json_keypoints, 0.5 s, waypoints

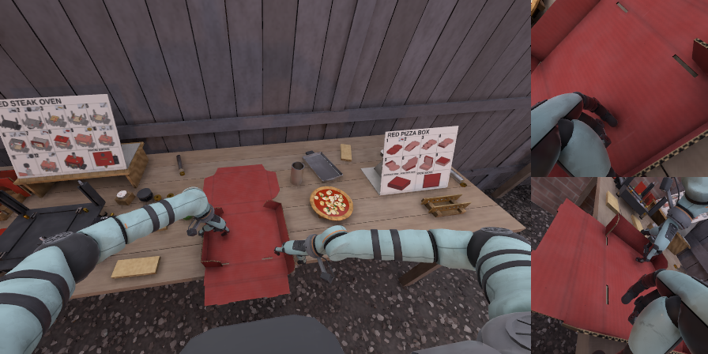R 339 -126 43, 5 9 -99, 47 87 11, 40, tips 12 3 98, 13 75 98, 5 37 62. L 469 129 22, -6 39 -92, -14 91 39, 40, tips 13 -3 98, 13 -76 98, 5 -37 63. Base. Head -8 44. Camera 82 -12 696, 70 -10 -71, -14 -99 0
{"right": {"points": [333.5, -137.4, 162.4, 325.1, -152.4, 39.9, 353.7, -99.7, 46.3], "thumb": [12.4, 3.1, 97.6], "index": [12.6, 75.4, 98.2], "middle": [5.3, 36.6, 62.1]}, "left": {"points": [475.8, 82.5, 132.7, 464.4, 156.8, 34.4, 473.1, 101.9, 10.5], "thumb": [12.6, -3.1, 97.6], "index": [12.5, -75.7, 98.3], "middle": [5.3, -36.6, 62.6]}, "base": [0.0, 0.0, 0.000], "head": [-0.138, 0.769]}

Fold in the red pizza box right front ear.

{"right": {"points": [331.2, -118.7, 133.3, 320.0, -131.6, 10.8, 359.0, -85.8, 17.3], "index": [12.5, 75.5, 98.1], "middle": [5.3, 36.5, 62.5]}, "left": {"points": [475.8, 82.5, 130.1, 464.0, 158.5, 32.8, 473.0, 101.6, 7.6], "thumb": [13.3, -2.9, 97.4], "index": [12.7, -81.1, 99.2], "middle": [5.3, -35.8, 62.4]}}
